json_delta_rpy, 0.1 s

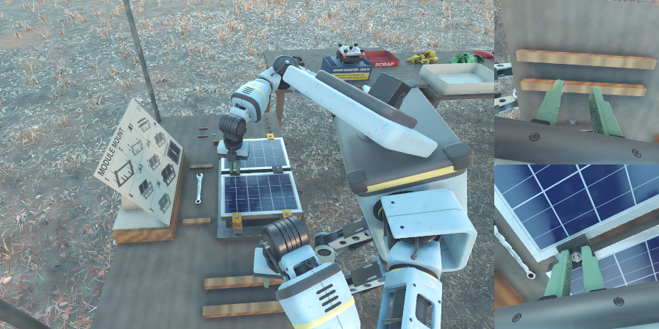R 530 -119 927, 0 0 -100, -100 6 0, 15. L 365 331 989, 1 0 -100, 100 1 1, 34. Base. Camera 405 607 1643, 8 -72 -69, -99 -10 0

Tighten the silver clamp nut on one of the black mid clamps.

{"right": {"rotation": {"roll": 0.0, "pitch": 0.0, "yaw": 11.9}, "grip": 0.25}}
